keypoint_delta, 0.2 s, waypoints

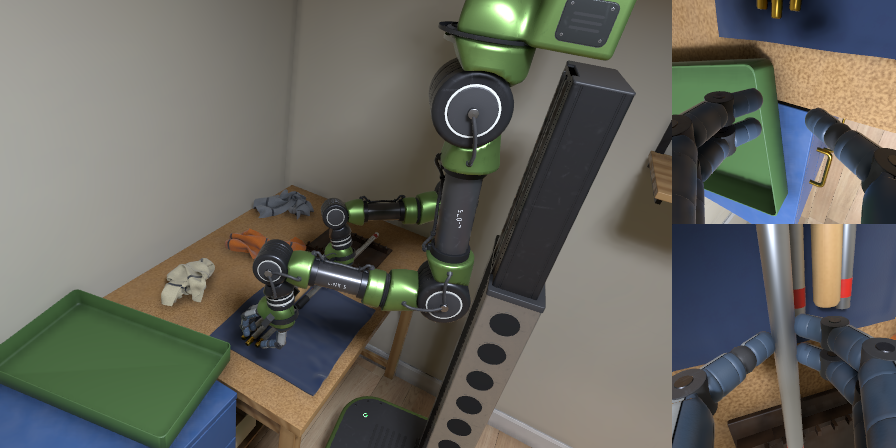R 80 866 1078, -24 96 15, -83 -29 48, 11, tips 0 -14 145, 12 15 146, -12 14 147. L -83 795 754, -37 91 21, 79 42 -45, 30, tips 0 24 146, 12 -23 146, -12 -23 146. Base. Camera 939, 7 52 85, 99 -13 0

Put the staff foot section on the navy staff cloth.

R477503456484496507503501495t500512495i500491497m500490496 L500500500497498502504502498t500500500i500500500m500499500 B500500500
